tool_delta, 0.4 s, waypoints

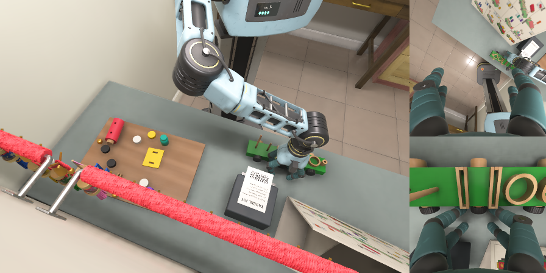R 263 663 271, -2 100 -5, 97 0 -26, 35, tips 18 -26 131, 19 25 131, -19 26 131, -19 -26 131. L 523 202 285, 0 100 0, -97 0 -24, 112, tips 19 66 131, 19 -66 131, -19 -66 131, -19 66 131. Base. Camera 1463, 2 86 51, 100 -3 0

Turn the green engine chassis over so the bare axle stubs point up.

R498500431499470498506t500495500i500506500m500506500r500494500 L501500501500500500500 B500500500
